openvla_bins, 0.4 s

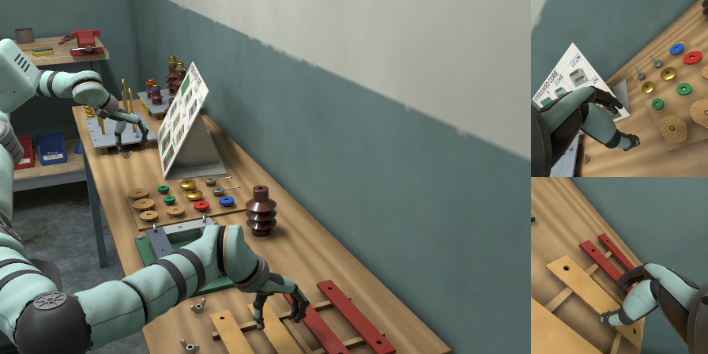R 23 253 1014, 2 91 40, 92 -17 34, 53, tips 12 6 105, 18 72 105, 4 72 105. L -369 -89 1572, 2 92 40, -80 25 -54, 53, tips 13 -7 104, 17 -72 105, 3 -72 105. Base. Camera 1493, -2 -92 -40

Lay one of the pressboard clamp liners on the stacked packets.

129 149 138 129 129 126 150 128 131 128 128 126 128 128 126 128 128 128 128 128 128 128 168 128 128 128 128 128 128 128 128 128 128 128 128
